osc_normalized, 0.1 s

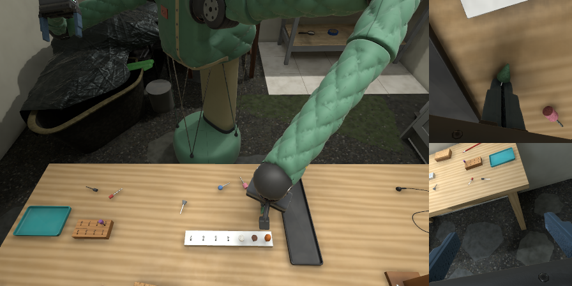R 584 -24 1128, 47 57 -67, 71 -70 -10, 110. L 431 784 817, -19 -6 -98, 29 -96 0, 2. Camera 741 901 1473, -43 -47 -77, -72 69 -2

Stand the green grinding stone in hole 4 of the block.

[0.000, 0.000, 0.000, 0.000, 0.000, 0.000, -1.00, 0.000, 0.000, 0.000, 0.000, 0.000, 0.000, 1.00]
